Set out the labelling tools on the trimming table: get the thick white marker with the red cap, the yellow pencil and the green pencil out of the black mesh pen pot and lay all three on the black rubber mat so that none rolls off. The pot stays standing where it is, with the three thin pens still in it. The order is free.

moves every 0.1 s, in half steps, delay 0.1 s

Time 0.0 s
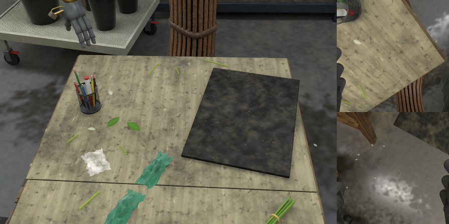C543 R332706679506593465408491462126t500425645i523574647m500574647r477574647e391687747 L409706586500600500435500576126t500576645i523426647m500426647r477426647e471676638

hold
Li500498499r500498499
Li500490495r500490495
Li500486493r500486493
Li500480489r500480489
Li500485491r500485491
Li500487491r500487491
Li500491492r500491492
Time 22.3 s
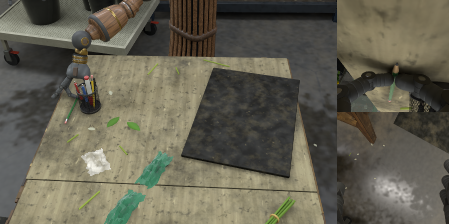C543 R332715679506593465408491462126t500425645i523574647m500574647r477574647e391695747 L401764558484586452598511486001t500512629i523410639m500494631r477413641e473688640

hold
Li500501500
L502492502i500501500
L502484502i500502501
R502498498 L502480500i500504502
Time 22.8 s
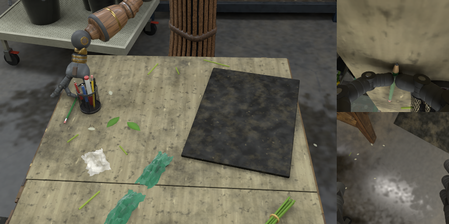C543 R331715679506593465408491462126t500425645i523574647m500574647r477574647e391695747 L401763559483586452598511486001t500512629i523414641m500494631r477411640e473689640

R502498500 L500480502
R502498502 L502478502
L502478504
L500476504
R500500496 L498474506
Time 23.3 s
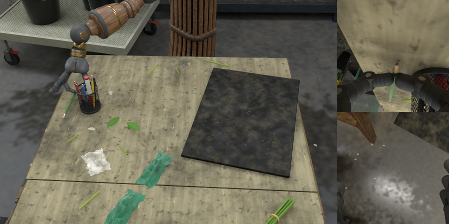C543 R332715680506593465408491462126t500425645i523574647m500574647r477574647e391695747 L400757560483586452598511486001t500512629i523418643m500494631r477411640e475692642

L500476506
L500480506
L500488506
hold
R500500502 L500500502
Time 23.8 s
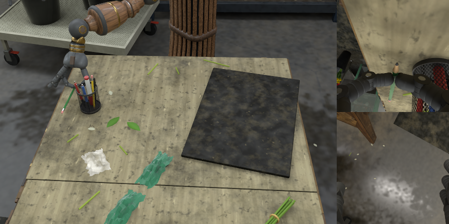C543 R332715679506593465408491462126t500425645i523574647m500574647r477574647e391695747 L400752561483586452598511486001t500512629i523418643m500494631r477411640e475694644

hold
hold
hold
L498486502
L494470506
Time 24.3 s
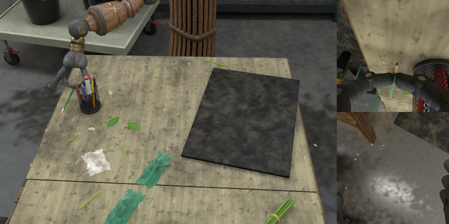C543 R331715679506593465408491462126t500425645i523574647m500574647r477574647e391695747 L400752561484586452598511486001t500512629i523418643m500494631r477411640e475694644

L495450510
L497432512
L501416510
L510406507
L532408500
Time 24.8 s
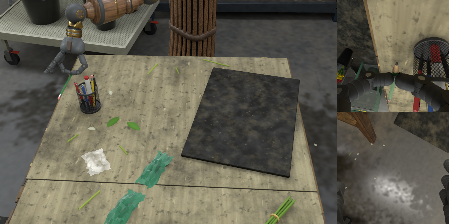C543 R331715679506593465408491462126t500425645i523574647m500574647r477574647e391695747 L400735563483586452598511486001t500512629i523418643m500494631r477411640e475695645

L553414491
L571426484
L581438479502502500500
L590454474
R502500498 L596466470502502500500
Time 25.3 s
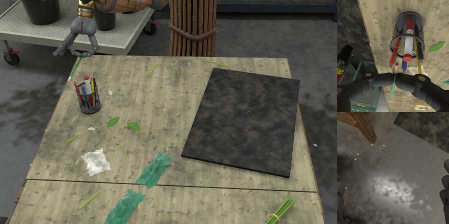C543 R331715679506593465408491462126t500425645i523574647m500574647r477574647e391695747 L417714560482586452598512485001t500512629i523418643m500494631r477411640e483699641

L598474468502504500500
L598480468502504502500
R502496502 L600488470500504502500
L600494468
L600500466502502500500
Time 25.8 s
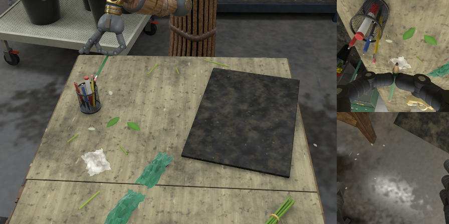C543 R332715680506593465408491462126t500425645i523574647m500574647r477574647e391695747 L443709551479586454597513481001t500512629i523418643m500494631r477411640e507701629

L598504464502504502500
L598508464502504502500
L598512468502504502500
L598516470
L596518468500502502500
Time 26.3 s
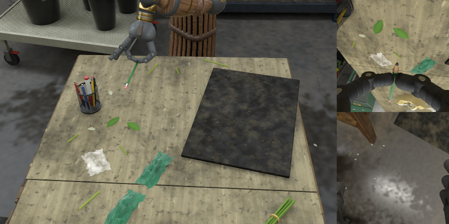C543 R332715679506593465408491462126t500425645i523574647m500574647r477574647e391695747 L470711542477586455596515478001t500512629i523418643m500494631r477411640e541695620

L592522468502504502500
L592526468502504500500
L592532466500504500500
L592534468500504502500
L590538470502504502500
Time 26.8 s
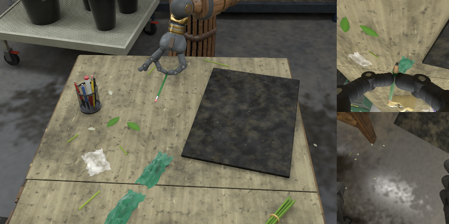C543 R331715679506593465408491462126t500425645i523574647m500574647r477574647e391695747 L496719533474586457596516475001t500512629i523418643m500494631r477411640e570677618

L588542469
L588546471500502502500
L586550471500504502500
L578556471
L570564472
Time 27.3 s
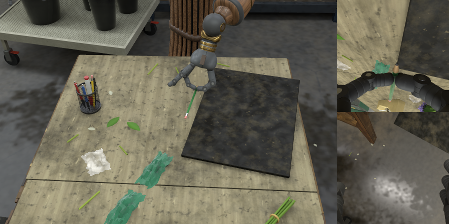C543 R332715680506593465408491462126t500425645i523574647m500574647r477574647e391695747 L521731524472586458594518472001t500512629i523418643m500494631r477411640e581662619

L568570474
L564572476
L553570483
L539564490
R502500498 L528552494
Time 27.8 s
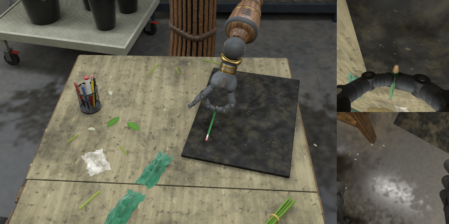C543 R331715679506593465408491462126t500425645i523574647m500574647r477574647e391695747 L537751518471586459594518472001t500512629i523418643m500494631r477411640e576675622

L518542495
L510530497
L504518500
R500498502 L502508500
hold
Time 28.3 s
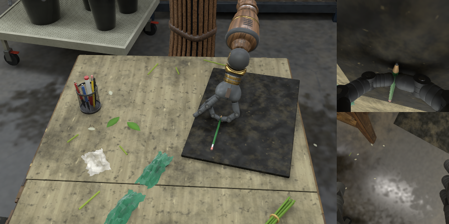C543 R332715679506593465408491462126t500425645i523574647m500574647r477574647e391695747 L540760517472586458594518472001t500512629i523418643m500494631r477411640e570682622

hold
hold
L502498502
R500500498
L502498500t500498499m500503498r500499499
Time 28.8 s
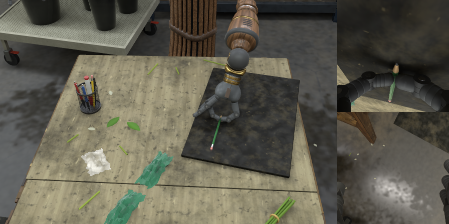C543 R332715679506593465408491462126t500425645i523574647m500574647r477574647e391695747 L540760517472586458594518472001t500512629i523418643m500494631r477411640e569682622

L502498500t500500501m500501500r500499500
Lt500502500m500498500
Lt500503500m500497500r500499499
Lt500505500i500497499m500493500r500498498
L498500500t500512501i500489493m500486500r500492494
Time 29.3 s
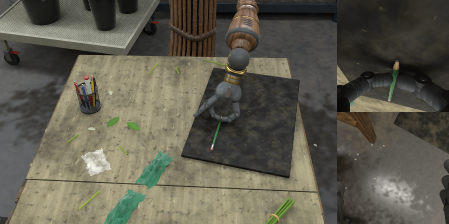C543 R331715679506593465408491462126t500425645i523574647m500574647r477574647e391695747 L541760517472586458595518473004t500514629i523418643m500492631r477411640e570682622

Lt500509500i500487491r500489492
Li500487491r500490492
Lt500502499i500490493r500493494
Li500492494r500497497
hold
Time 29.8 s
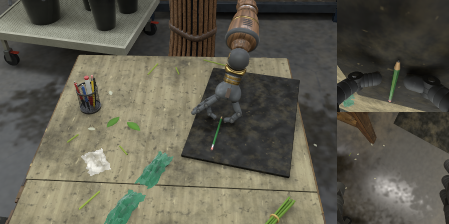C543 R331715679506593465408491462126t500425645i523574647m500574647r477574647e391695747 L540760517472586458595518472026t500523629i523401632m500479631r477402633e570682622

hold
L502496502
R502496502 L502494502i500499499
R500498502 L496488500
L492476499
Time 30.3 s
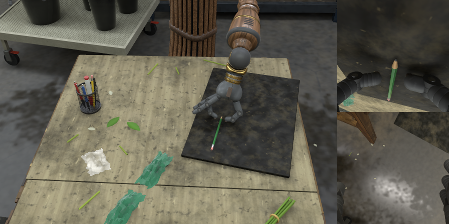C543 R332715679506593465408491462126t500425645i523574647m500574647r477574647e391695747 L541759517472586458595518472026t500523629i523398629m500479631r477402633e570682622

L486462501
L478446505
L471442508
L463446512
R500500502 L463458512
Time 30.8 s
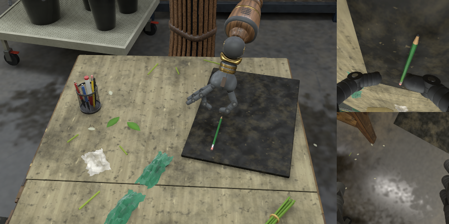C543 R332715679506593465408491462126t500425645i523574647m500574647r477574647e391695747 L535747518472586458595517473026t500523629i523398629m500479631r477402633e576675622

R500500502 L473472508
R500498500 L486484505
hold
R502500496 L502500500
R502500496
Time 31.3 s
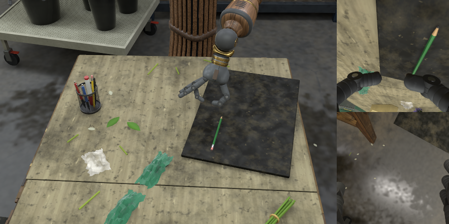C543 R331715680506593465408491462126t500425645i523574647m500574647r477574647e391695747 L529741520472586458595517473026t500523629i523398629m500479631r477402633e578671621

L502498500
hold
Lt500502502m500498501
R500500504 L498500500t500513511m500487510
Lt500529518m500468517
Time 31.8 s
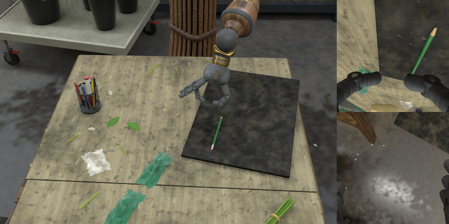C543 R332715679506593465408491462126t500425645i523574647m500574647r477574647e391695747 L530741520472586458595517472028t500524630i523398629m500478632r477402633e578670621

Lt500542515m500459514r500497498
R500498500 Lt500541506m500464506
Lt500528500m500475499r500496496
Lt500516497
hold
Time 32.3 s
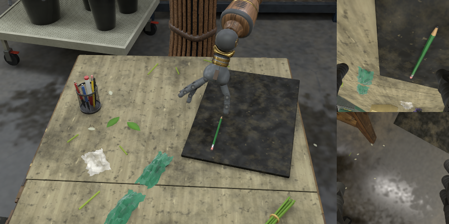C543 R332715679506593465408491462126t500425645i523574647m500574647r477574647e391695747 L529741519472586458595518472124t500571646i523398629m500429647r477399631e578671621

hold
L492490505t500492500m500509500
R502498502 L477482509498500500500t500488500m500512500
R498500502 L459472511496498500500t500488500m500511500
L445466512496498502500t500491499m500511499
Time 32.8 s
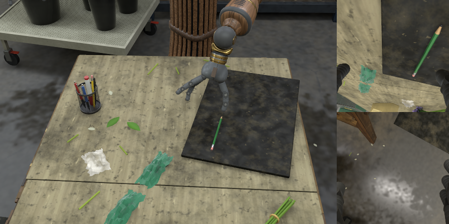C543 R332715679506593465408491462126t500425645i523574647m500574647r477574647e391695747 L527739521472586457595517473112t500566646i523398629m500436647r477398629e579670621

L439460516494498502500t500493500m500511500
L435456518494496502500t500494500m500511500
L435456520494496502500t500494500m500512500
L436456522494496502500t500493500m500512500
L437456520494496502500t500492500m500512500
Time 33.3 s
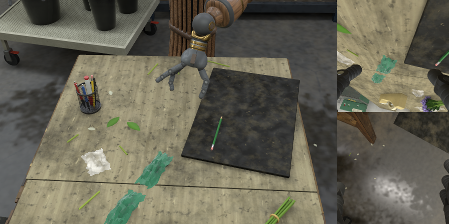C543 R332715679506593465408491462126t500425645i523574647m500574647r477574647e391695747 L509728525473583452595517475086t500556646i523398629m500452647r477398629e578669620

L433458520494496502500t500492499m500512500
L431462520494496502500t500491499m500512500
L429462520492496501500t500491500m500512500
L431462522492496501500t500491500m500512500
L430464524492496502500t500491500m500512500
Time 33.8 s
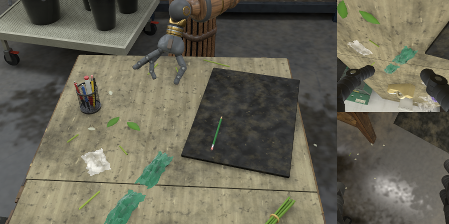C543 R331715680506593465408491462126t500425645i523574647m500574647r477574647e391695747 L489717530474579445596516477058t500546645i523398629m500469647r477398629e570679620

R500498498 L429470522494496502500t500489500m500505500
L427474520494496500500t500488500m500505500
L425476519492496500500t500488500
L422478523492496502500t500488500
L422480525492496502500t500497500m500502500
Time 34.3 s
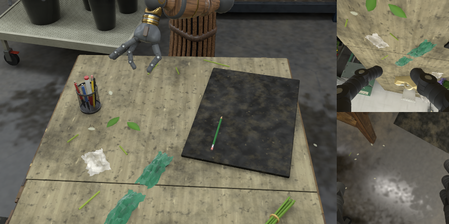C543 R331715679506593465408491462126t500425645i523574647m500574647r477574647e391695747 L469709536476575439597516480034t500531645i523397629m500479647r477398629e549694621

L422484523492496502500t500497499i500503502m500507498r500503503
L420496523492496502500t500496500i500499500m500501500r500499500
L420508523492496502500t500495500m500499500
L425520521492496501500t500495500i500498499r500499499
L429528522492496501500t500498499m500502499
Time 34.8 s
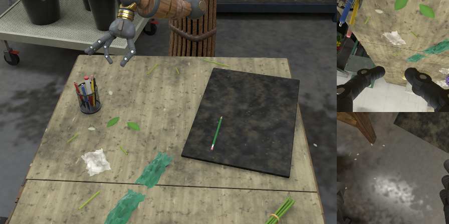C543 R331715679506593465408491462126t500425645i523574647m500574647r477574647e391695747 L448708542477571433597516483025t500524645i523397629m500481646r477398629e522705630

L437526520494496502500t500498500m500499500
L447518519494496502500r500498498
L455508515494498502500
L461504514496498500500r500497497
R498500500 L469502508
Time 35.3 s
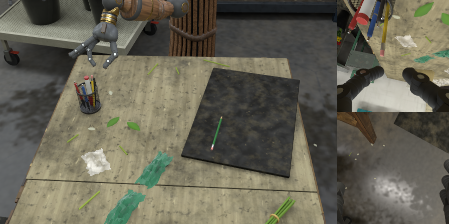C543 R332715680506593465408491462126t500425645i523574647m500574647r477574647e391695747 L433713547479566428598516486024t500522645i523397629m500480646r477399631e504709640

L478502505498500500500
L490500503
hold
hold
hold
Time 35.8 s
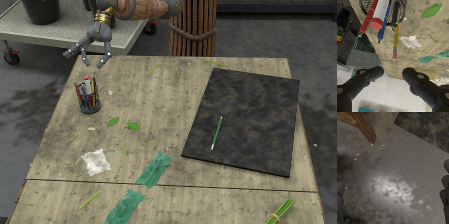C543 R331715679506593465408491462126t500425645i523574647m500574647r477574647e391695747 L428713548479566428598515486024t500522645i523397629m500480646r477399631e499709643

R500500500 L500508494
R502500500 L501518488
L499526484
L497534478
L495534478
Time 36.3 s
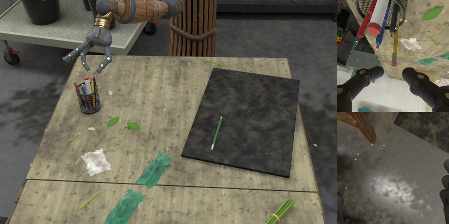C543 R332715680506593465408491462126t500425645i523574647m500574647r477574647e391695747 L428718545479566428598515486024t500522645i523397629m500480646r477399631e499708642

L495528482
L495520488
L496512494
hold
R500498502 L498500500
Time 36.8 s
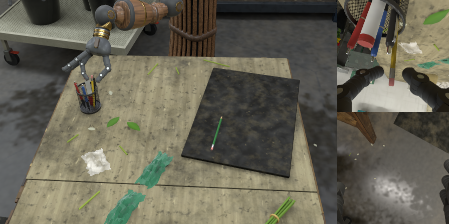C543 R332715679506593465408491462126t500425645i523574647m500574647r477574647e391695747 L426724541479566428598515486024t500522645i523397629m500480646r477400631e499707641

hold
hold
hold
hold
hold
L500500502
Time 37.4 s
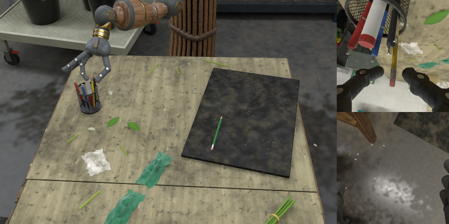C543 R331715679506593465408491462126t500425645i523574647m500574647r477574647e391695747 L426724541479566428598515486024t500522645i523397629m500480646r477400631e498707641

L502498504
R502498502 L502498502
L498498500
R498500500 L496500500
L494500500t500495500m500504500r500498498
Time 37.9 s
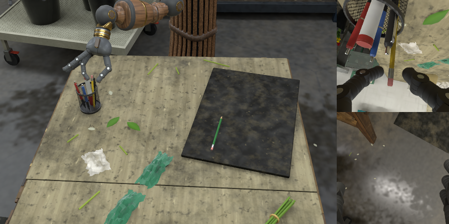C543 R332715679506593465408491462126t500425645i523574647m500574647r477574647e391695747 L427724541479566427598515486024t500522645i523397629m500480646r477400631e499707641

L494500500
R502498502 Lt500495500m500504500
L500498500t500495500m500504500
L502498500t500495500m500504500
R500500498 L502498500t500495500m500504500
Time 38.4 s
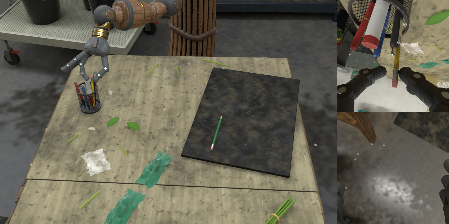C543 R331715679506593465408491462126t500425645i523574647m500574647r477574647e391695747 L425724541479566428598515486015t500517645i523397629m500484646r477400632e497707641

Lt500495500m500504500
Lt500495500m500504500
Lt500495500m500504500
Lt500495500m500505500
R502498502 L502498500t500498499m500504498
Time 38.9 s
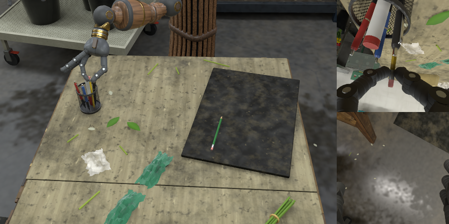C543 R331715679506593465408491462126t500425645i523574647m500574647r477574647e391695747 L425724541479566428598515485004t500511645i523397629m500489647r477400632e497707641

R502500498 L502500498t500496497i500503503m500509495r500501500
L502500498t500495497i500507506m500510495r500504503
Lt500493497i500507506m500510496r500506505
Li500507505r500505504
L502492500t500492497i500507505r500503502
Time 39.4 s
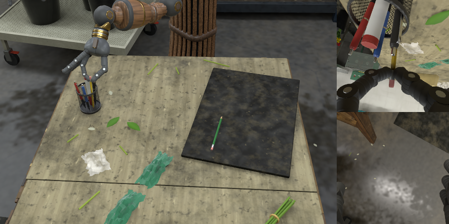C543 R331715679506593465408491462126t500425645i523574647m500574647r477574647e391695747 L425724541479566428598515486001t500510645i523402633m500491646r477407637e498707641

R500498502 L502480500i500507505r500503502
R500498502 L502460498i500507504m500510496
L506440494i500507504m500511496r500503502
L509418491i500506503
L511398491i500506503m500511495
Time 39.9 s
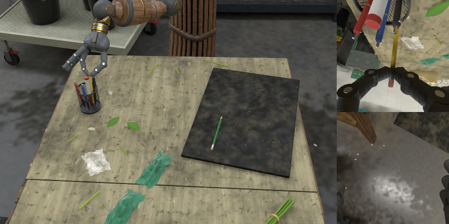C543 R331715679506593465408491462126t500425645i523574647m500574647r477574647e391695747 L426716540479566427598515486000t500509645i523413641m500491646r477411640e497705638

L517386489i500506503m500511495
L519380491i500506503
R502498500 L519408491503490508500
R498500500 L523458491511472523500
L535492492514460533500
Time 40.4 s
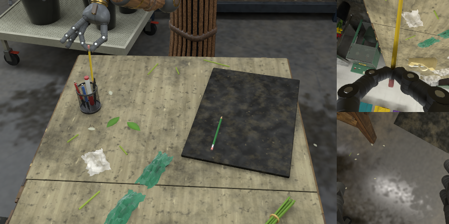C543 R332715679506593465408491462126t500425645i523574647m500574647r477574647e391695747 L431688537480566427598518489000t500509645i523421645m500491646r477413641e495696629

L551502489514456537500t500492497m500512495
L569504488514456537500i500501500
L585508489512456535500
L593514488512456535500
L597522486512456535500t500493497m500510496
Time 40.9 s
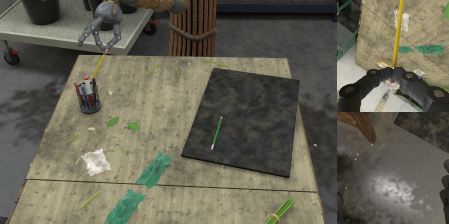C543 R331715679506593465408491462126t500425645i523574647m500574647r477574647e391695747 L446688534486569429583548530000t500507644i523423645m500494645r477413641e506696624

R500500502 L599528484510456535500
R500498502 L581526489506464526500
R502498500 L540514494503484512500t500493497
R500500498 L510504499502496504500
R498502498 Lm500511495
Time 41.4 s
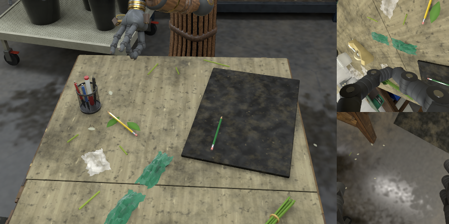C543 R332715680506593465408491462126t500425645i523574647m500574647r477574647e391695747 L467694531490571431554562557000t500507644i523423645m500494646r477413641e529696620

Lt500497499i500503501m500505498r500502501
Lt500499499i500496499m500502499r500498499
Li500492496r500496497
Lt500500499i500491496m500501500
Lt500509503i500491495m500489504r500495496
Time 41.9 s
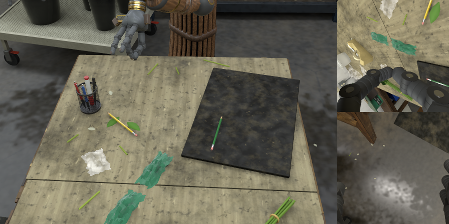C543 R332715679506593465408491462126t500425645i523574647m500574647r477574647e391695747 L467694531491572431553562557000t500508644i523420644m500493646r477412640e529696620

Lt500534508i500488493m500464507r500492494
Lt500556504i500487491m500452505r500489492
Lt500558499i500487490m500451500r500490492
Lt500539495i500491492m500463494
Lt500522494i500494495m500476494
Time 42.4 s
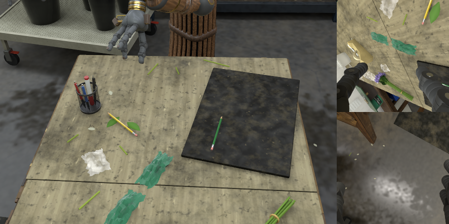C543 R332715679506593465408491462126t500425645i523574647m500574647r477574647e391695747 L467694531491572431554562557084t500551652i523403634m500450653r477400632e529696620

R500500502 Lt500513495
hold
L500500500m500498499
R500508502e500510500 L502508500e500510500
R504520502e500524500 L506522502t500501500e502524500
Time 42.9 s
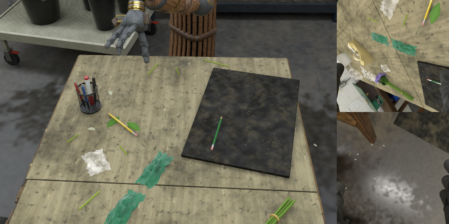C543 R331715679506593465408491462126t500425645i523574647m500574647r477574647e391695747 L467695531491572431554562557126t500575645i523397629m500426647r477397629e529696620

R504534502e500536500 L502534502e500536500
R498546500e500542502 L496546500t500499500e498542502
R496554500e502544502 L494554498e498546504
R496548502e500542502 L496548500e498544502
R500540502e500540500 L500538502e498540500
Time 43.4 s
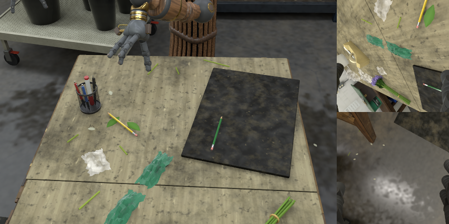C543 R332726679506593465408491462126t500425645i523574647m500574647r477574647e392705747 L467705531490572431554562557126t500575645i523397629m500426647r477397629e530705621

R502534500e500540500 L504534502e500538500
R504536500e500540498 L504536500e502538498
R502536498e500540498 L504538500e504540498
R500542498e500542498 L502542500e502542500
R500542500e500542500 L500542500e500542500
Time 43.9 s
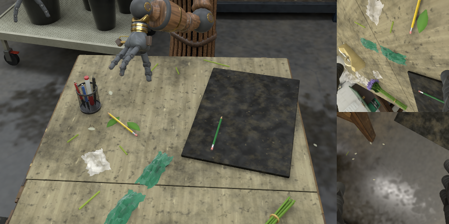C543 R332737679506593465408491462126t500425645i523574647m500574647r477574647e392716747 L467716531490572431554562557126t500576645i523397629m500426647r477397629e530717620

R502540502e500542500 L500540500e500540500
R502534502e498538500 L502534502e500538498
R502524502e496534498 L502524502e498536496
R500510500e496520498 Le498520496
R500502498 L502502498
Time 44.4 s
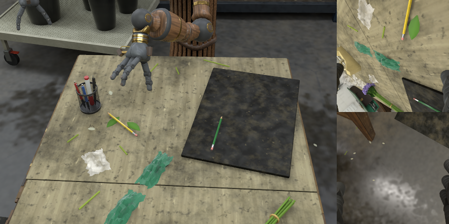C543 R332747680506593465408491462126t500425645i523574647m500574647r477574647e391727747 L467727531490572431554562557126t500576645i523397629m500426647r477397629e529728620

hold
R502500500
hold
Lt500497500m500503500
L498504500500500498500t500489500m500511500
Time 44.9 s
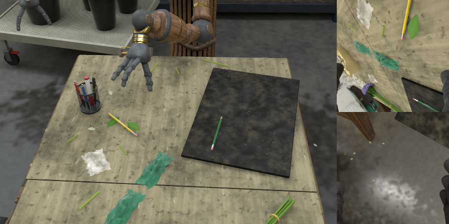C543 R332747679506593465408491462126t500425645i523574647m500574647r477574647e391728747 L467727531491572431554562557126t500576645i523397629m500426647r477397629e529728620

L494506498502502496500t500488500m500511500
L492510496502504494500t500489500m500511500
L492512494502504492500t500492499m500510499
L493516490505504490500t500493500m500511500
L495518490505504488500t500494500m500511500
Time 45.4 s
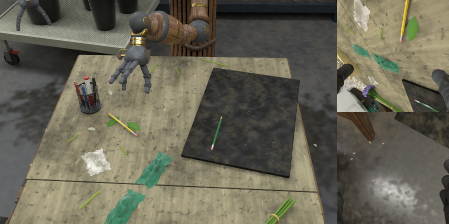C543 R331747679506593465408491462126t500425645i523574647m500574647r477574647e391728747 L466729530492573432557559557103t500562645i523397629m500441647r477397629e526728620

R502498502 L493518492505504488500t500494500m500512500
L487520491505506486500t500493500m500511496
L485520489505506486500t500492499m500511491
L487520489507504488500t500491500m500513485
L491518487505504488500t500491498m500512487
